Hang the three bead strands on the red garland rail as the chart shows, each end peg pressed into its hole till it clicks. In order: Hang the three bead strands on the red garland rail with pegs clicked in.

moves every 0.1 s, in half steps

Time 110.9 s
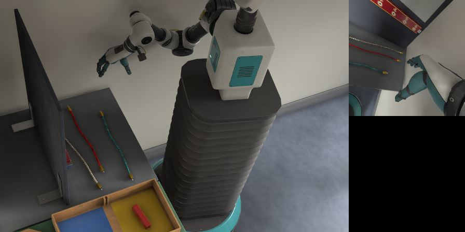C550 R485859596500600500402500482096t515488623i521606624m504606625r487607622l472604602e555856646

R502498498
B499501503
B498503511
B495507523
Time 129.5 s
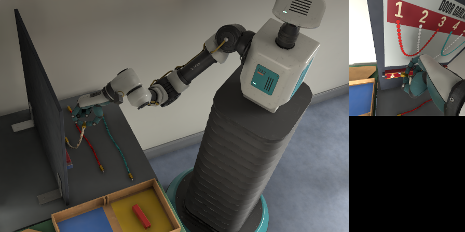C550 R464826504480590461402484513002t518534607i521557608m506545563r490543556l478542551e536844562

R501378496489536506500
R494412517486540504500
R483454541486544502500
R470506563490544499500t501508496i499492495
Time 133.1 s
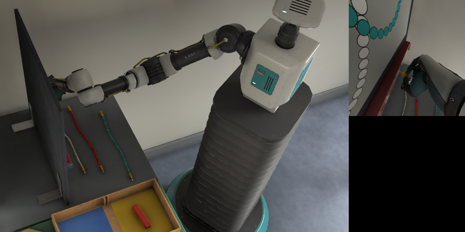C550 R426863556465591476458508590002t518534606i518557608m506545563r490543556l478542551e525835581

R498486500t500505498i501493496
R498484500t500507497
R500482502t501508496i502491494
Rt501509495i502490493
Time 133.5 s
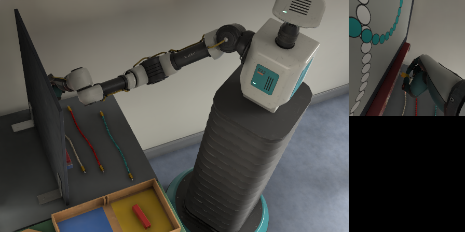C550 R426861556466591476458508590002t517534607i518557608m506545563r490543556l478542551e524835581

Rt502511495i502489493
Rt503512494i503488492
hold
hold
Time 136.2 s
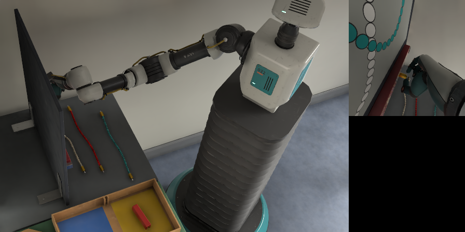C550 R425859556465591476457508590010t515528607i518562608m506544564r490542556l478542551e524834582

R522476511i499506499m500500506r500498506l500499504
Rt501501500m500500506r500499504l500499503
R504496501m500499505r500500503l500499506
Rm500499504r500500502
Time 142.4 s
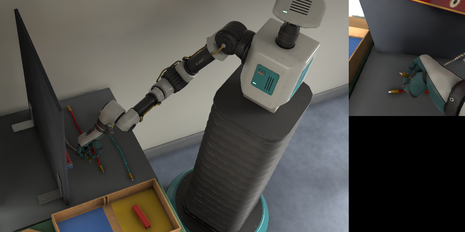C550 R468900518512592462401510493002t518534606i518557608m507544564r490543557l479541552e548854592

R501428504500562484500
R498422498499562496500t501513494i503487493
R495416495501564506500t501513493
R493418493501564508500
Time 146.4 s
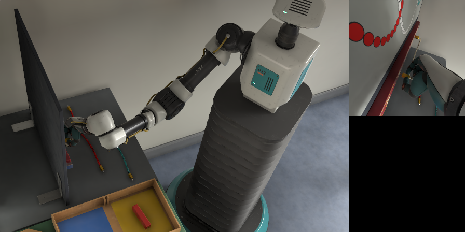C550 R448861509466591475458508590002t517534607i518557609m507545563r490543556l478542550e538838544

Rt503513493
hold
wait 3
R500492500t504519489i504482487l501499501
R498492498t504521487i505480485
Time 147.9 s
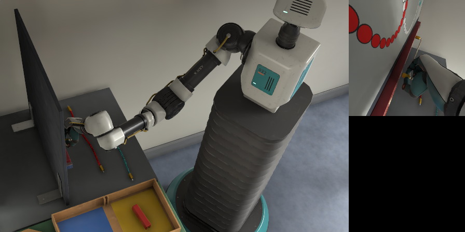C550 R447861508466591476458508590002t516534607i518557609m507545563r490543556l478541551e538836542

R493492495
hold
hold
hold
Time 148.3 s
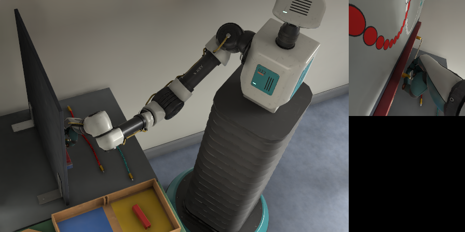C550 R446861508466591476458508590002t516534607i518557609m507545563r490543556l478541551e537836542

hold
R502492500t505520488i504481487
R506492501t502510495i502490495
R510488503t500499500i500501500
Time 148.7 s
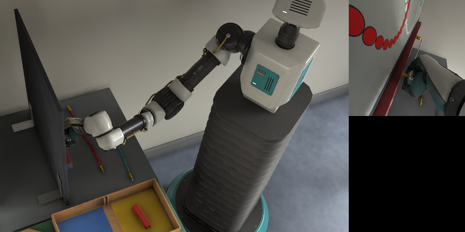C550 R446861508466591475458508590002t516534607i519557609m507545563r490543556l478541551e537836542

R515484506t500497500i500502500
R522474511t499495501i499504499
R526470515t500490501i499511499m500499504r500499502l500499502
R520478511t501494500i499509499m500498507r500498506l500499503
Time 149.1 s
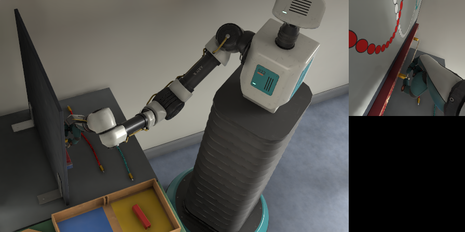C550 R450857510465590475457508590011t516528608i518562608m507544563r490543556l478541552e538838544

Rt501498498m500499508r500499505
Rm500500506l501499505
Rt500501499m500501504r500498504
Rm499500503l501499504
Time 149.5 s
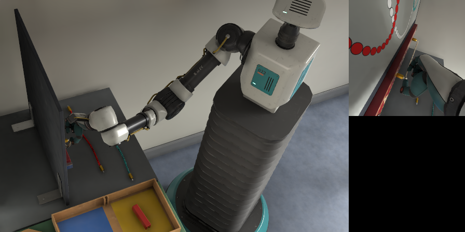C550 R450857510466591475458508590015t517526606i517568608m507543572r490541562l479539557e539839545

R509498505500492500500r500499503l500500502
R516506512500480500500m500500501
R522518517500466498500r500501501l500500501
R529530518502454498500
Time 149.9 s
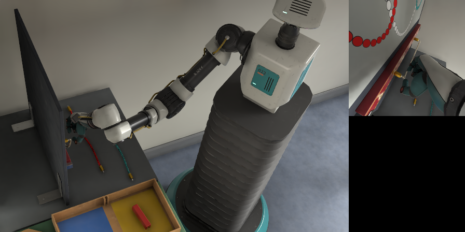C550 R453859512469591472447509584015t517526606i517568608m506543574r490540565l479539559e540843550

R533538520504448499500r500500501
R539548523504444499500
R542554525504440501500
R540558525502440502500
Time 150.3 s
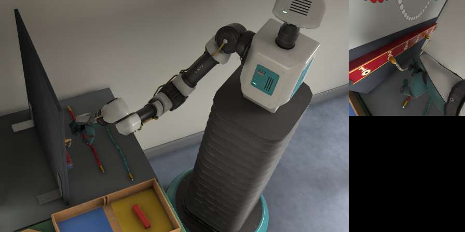C550 R459867515480592465423507563015t517526606i517568608m506543574r490540566l479539560e545853569

R536560525500440502500
R533562522498442502500
R531562520498440502500
R529560518498440500500
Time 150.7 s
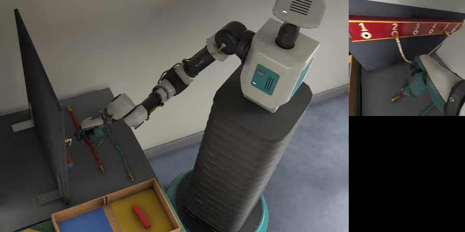C550 R467881520496592461403505522015t517526606i517568608m506543574r490540566l479539560e548854591

R527558519498440500500
R525560519500442502500
R525560521501442504500
R527560523497442504500
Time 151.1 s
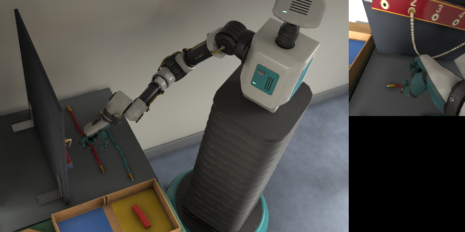C550 R473894524511592462402504481015t517526606i517568608m506543574r490540566l479539560e548850606

R527554523495448505500
R525546521497456504500
R518530516499470504500
R511514507
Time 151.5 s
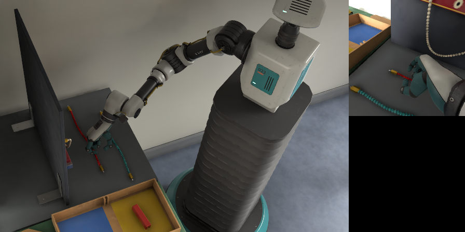C550 R478903528519592465412501453015t517526606i517568608m506543574r490540566l479539560e547847613

hold
R502498500500500500500
hold
R499498496
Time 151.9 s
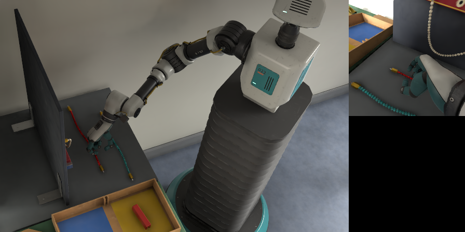C550 R478904528520592465413500451015t517526606i517568608m506543574r490540566l479539560e547847613

R501506476
R502516455
R505526445498500500500
R505534451
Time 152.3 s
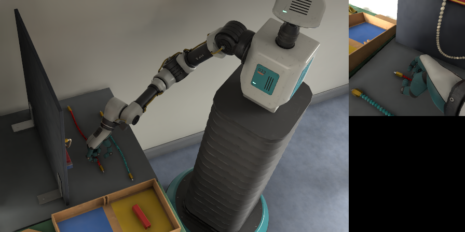C550 R478908520520591465413500451015t517526606i517568608m506543574r490540566l479539560e549852604

R505534465
R503526479500502500500
R503518490
R503514494
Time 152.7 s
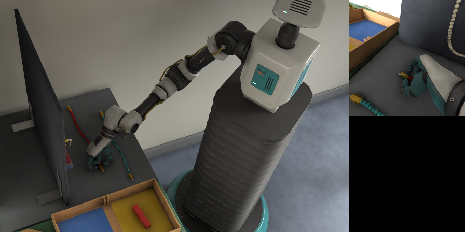C550 R479914516520591464412500452015t517526606i517568608m506543574r490540566l479539560e552855596

hold
hold
hold
Rt500505500i500495500
hold
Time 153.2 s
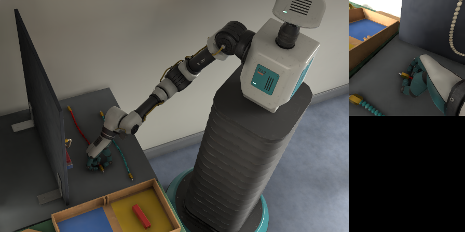C550 R479915516520591464412500452011t517529606i517566608m506543574r490540566l479539560e552856595

R502498500i501495500
Ri501495500
Ri501495500
Rt500502500i500495500
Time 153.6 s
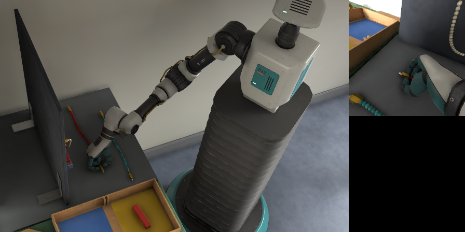C550 R479915516520591464412500452005t517532606i519559608m506543574r490540566l479539560e552856595

Rt500503500i500495500
Ri500499500
Rt501503498i501496497m500500499r500500499l500500499
Rm500500497r500500498l500500498
Rt501503498i501495498r500500497
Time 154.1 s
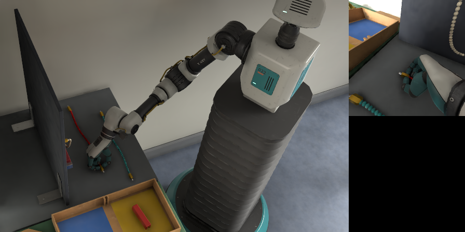C550 R479915516520591464412500452002t518533606i519558607m507544573r490540565l479539559e552856595

Rt500504498m500500497l500501498
Ri501494498m500500497r500501498l501501498
Rt500505498i501494497m500500497r500500497l501501498
Rm500500497l501501498
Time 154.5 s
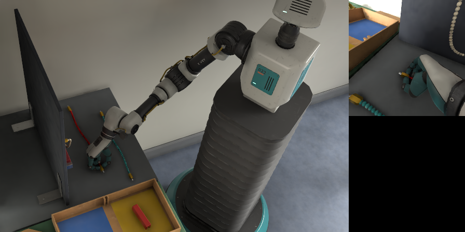C550 R479915516520591464412500452002t518533606i519557608m507544569r491540562l479540556e552856595

Rm500500497r500500497l500500498
R502488500500502500500m500500497r500500497l500500498
R498472500498504498500
R496446499498510498500m500501497r499501498l500501498
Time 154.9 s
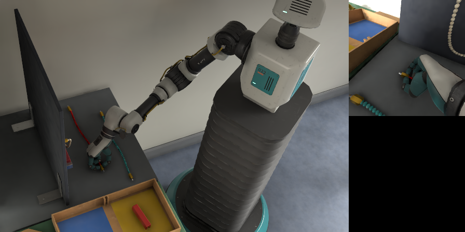C550 R479913516520591464412500453002t517533607i519557608m507544565r491540559l479540554e552856597

R492422497497518496500
R491400491500524498500
R490382485500530498500t500506496i501493496r500501499l500501498
R491370481500532500500t501508496i502492496
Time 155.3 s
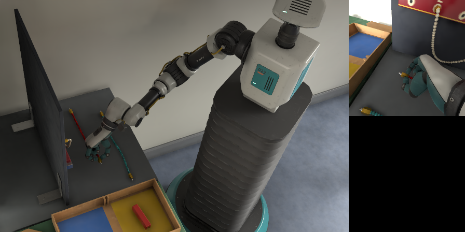C550 R476895515515590460406501467003t517534607i518557608m507545563r490541557l478542552e549853600

R491366479500534502500t501509495i502491495r500501499l500500499
R491368479501532504500t501510494i502490494r500501499
R491364479501532506500t501511494i501489494
R493364481501532506500t501512494i501488493
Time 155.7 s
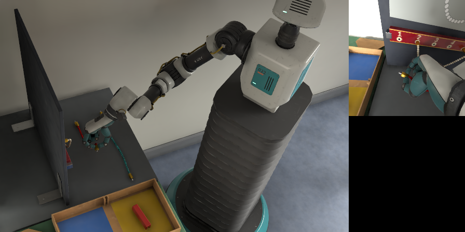C550 R474869511504590458401499489002t518534606i519557608m507545563r490542556l478542551e545852594

R498366482499534506500r500501500
R502366484497534504500
R506370483492536503500
R504382487488540500500
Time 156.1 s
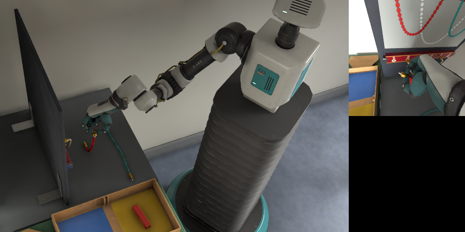C550 R473846508492590456401496510002t517534606i521557608m507545563r490543556l478542551e542851577

R503402494486544498500
R491442505490550497500
R476490519494554497500
R462538531499554496500
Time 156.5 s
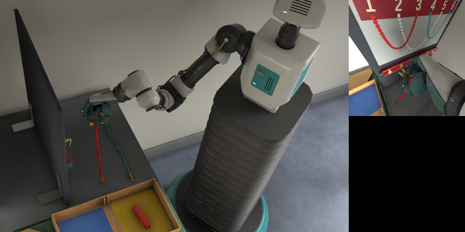C550 R470831509476586454411500545002t517534606i521557608m507545563r490543556l478542551e542848561

R449570543505552493500t502510495i500490494
R442588550507550491500t501506496i499493496m500501499
R438592553507548489500t501505497i498495497
R440586552503546490500t501506496i499493496
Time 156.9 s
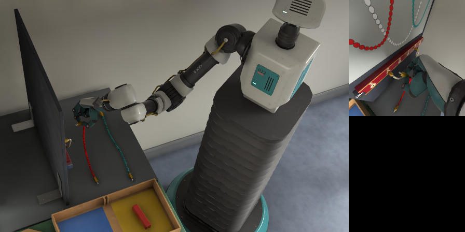C550 R458848519468589467432502573002t518534606i519557608m507545562r490543556l478542551e541848563

R444572548501544490500t501507496i501492495
R451554539497538492500t501508496i502491495
R459536526495530493500t501510495i502490494
R474518514495520495500t501511494i502489493
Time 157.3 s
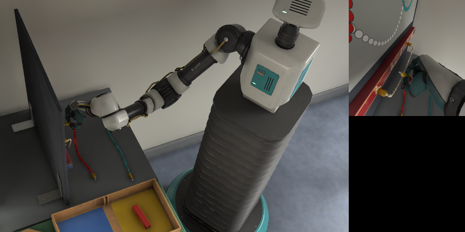C550 R448860527466590474453508588002t518534606i519557608m507546562r490543556l478542551e536845562

R489504506498510498500i502488493
Rt501508496i501491495
Rt500504498i500494497
hold
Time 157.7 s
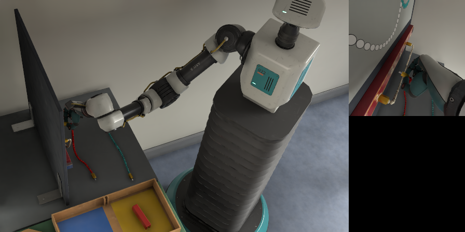C550 R446861528466590475457509590002t518534606i518557608m507546562r490543556l478542551e535843561

hold
hold
hold
hold
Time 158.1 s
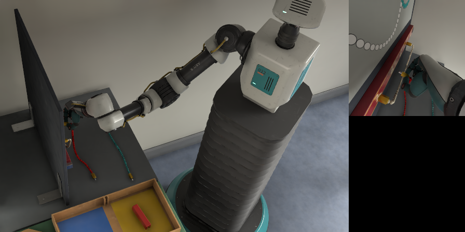C550 R446861528466590475457509590003t518534606i518557608m507546562r490543556l478542551e535843561

hold
hold
R495502495
R486508488
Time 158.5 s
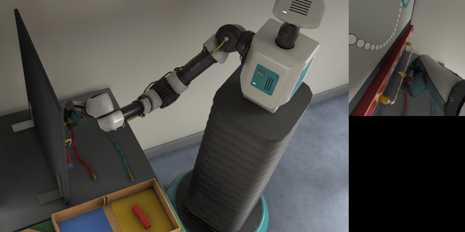C550 R446862527466590475457509590003t518534606i518557608m507546562r490543556l478542551e535843561

R484506486
R487498490
R491496493
R494494497
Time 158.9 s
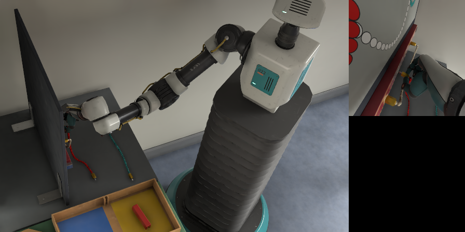C550 R442863525466590475457509590003t518534606i518557608m507546562r490543556l478542551e534841557

R496496499
R498494498
R498492498
R500488500
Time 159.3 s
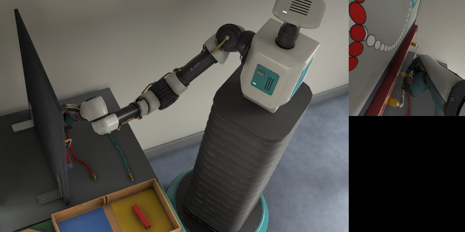C550 R441863525466590475457509590003t518534606i518557608m507546562r490543556l478542551e534840557

R500484502t500506497i501493495
R500482502t501507497i502491495
Rt501508496i502490494
Rt501509495i502489493
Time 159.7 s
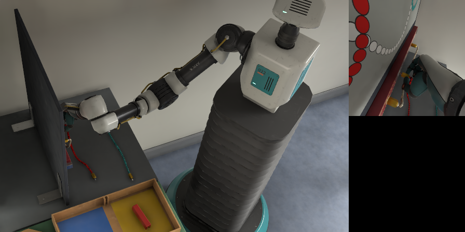C550 R441861525466591475457509590003t517534606i518557609m507546562r490543556l478542551e533840557

Rt502511494i503488492
hold
hold
R500490500
hold
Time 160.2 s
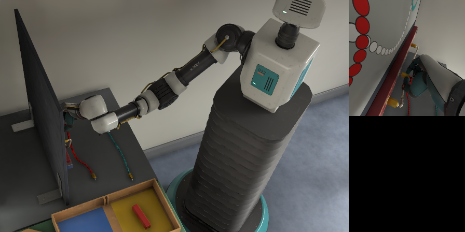C550 R441861525466591475457509590003t517534606i518557609m507546562r490543556l478542551e533840557

R500488500
hold
hold
hold
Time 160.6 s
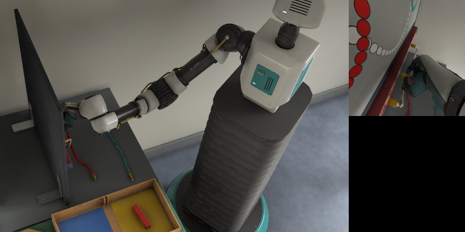C550 R441861525466591475457509590003t517534606i518557609m507546562r490543556l478542551e533839557

R498492498t502514492i503485490m500499501
Rt503519488i504481486
R496492497t504520487i505480485
R493492495t504521487i504478485
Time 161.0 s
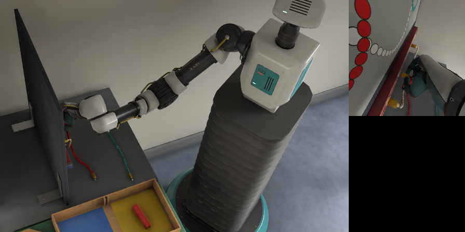C550 R441861525466591475457509590002t516534606i518557608m507545563r490543556l478542551e533839556

R493494495
R491494495
R491494493
R491494493
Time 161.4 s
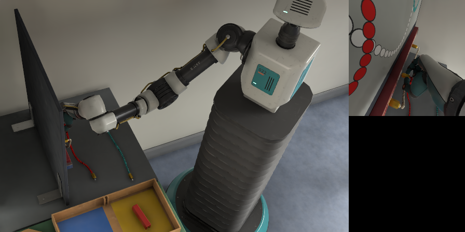C550 R440861525466591475457509590002t515534607i518557609m507545563r490543556l478542551e532838555

R491494493
R493494495
hold
hold
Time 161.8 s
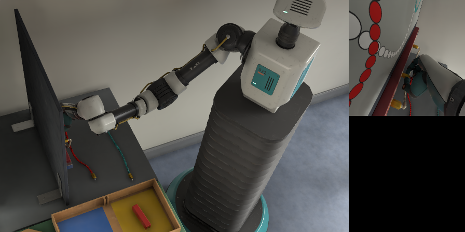C550 R439861524466591475457509590002t515534607i518557609m507545563r490543556l478542551e532838555

R502494498t504516491i503484489
R506494501t501505498i501495498
R508490503t500499500i500501500
R513484506t499496501i499503500
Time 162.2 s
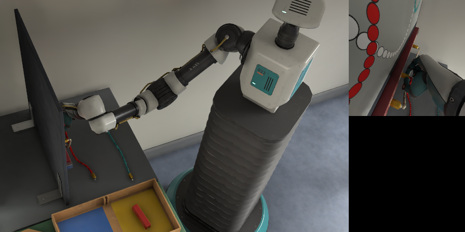C550 R439860524466590475457509590003t516533607i519558610m507545563r490543556l478542551e532838555

R522476511t499494500i499507499
R526470515t500492499i498512498m500499505r500500503l500499501
R520478511t502496499i499508499m500500506r500497506l501498505
R511488505m500500506r500499504l500499504
